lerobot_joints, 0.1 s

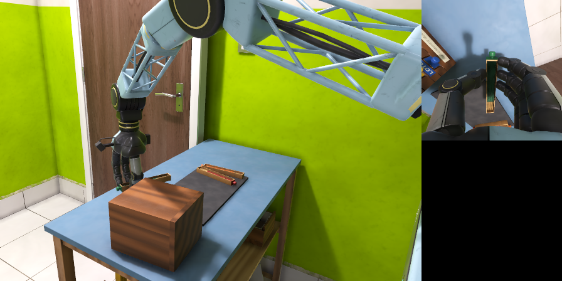R joints -6 66 -22 65 26 53 0, 914 -80 861, 2 -1 -100, 95 -32 2, 19, tips 0 -22 175, 30 19 178, 0 20 177, -30 21 178. Torso joints 575. Camera 193 476 1315, 56 -76 -32, -79 -61 5
{"j1.pos": -6.1, "j2.pos": 66.0, "j3.pos": -22.4, "j4.pos": 65.1, "j5.pos": 25.6, "j6.pos": 52.5, "j7.pos": -0.4, "grip.pos": 12, "thumb_x.pos": 0.0, "thumb_y.pos": -21.9, "thumb_z.pos": 174.8, "index_x.pos": 30.3, "index_y.pos": 19.5, "index_z.pos": 177.9, "middle_x.pos": 0.0, "middle_y.pos": 20.3, "middle_z.pos": 177.5, "ring_x.pos": -30.3, "ring_y.pos": 20.6, "ring_z.pos": 177.8, "t1.pos": 574.7}

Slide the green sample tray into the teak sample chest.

{"j1.pos": -10.1, "j2.pos": 68.5, "j3.pos": -25.4, "j4.pos": 60.5, "j5.pos": 28.4, "j6.pos": 55.5, "j7.pos": 16.5, "grip.pos": 3, "thumb_x.pos": 0.0, "thumb_y.pos": -1.7, "thumb_z.pos": 166.2, "index_x.pos": 30.3, "index_y.pos": 6.9, "index_z.pos": 173.8, "middle_x.pos": 0.0, "middle_y.pos": 10.1, "middle_z.pos": 173.9, "ring_x.pos": -30.3, "ring_y.pos": 9.6, "ring_z.pos": 174.0, "t1.pos": 574.7}
